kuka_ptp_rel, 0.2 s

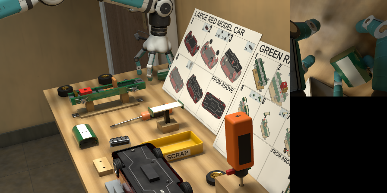R joints -7 71 43 5 75 27, 747 105 25, -16 6 -98, 91 -37 -18, 100, tips 0 -59 147, 54 -18 147, 35 46 147, -35 46 147, -52 -17 147. Torso joints 679. Base. Camera 215 -1505 628, 26 89 -38, 94 -33 -11

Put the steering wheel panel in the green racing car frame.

PTP_REL {A1 0.00, A2 -0.31, A3 0.09, A4 -0.01, A5 0.22, A6 0.02}
GRIP(99.8)
SET_thumb({thumb_x 0.0, thumb_y 0.9, thumb_z 0.0})
SET_index({index_x 1.3, index_y -0.2, index_z 0.0})
SET_middle({middle_x 1.0, middle_y 1.8, middle_z 0.1})
SET_ring({ring_x -1.0, ring_y 1.9, ring_z 0.1})
SET_little({little_x -1.7, little_y -0.8, little_z 0.0})
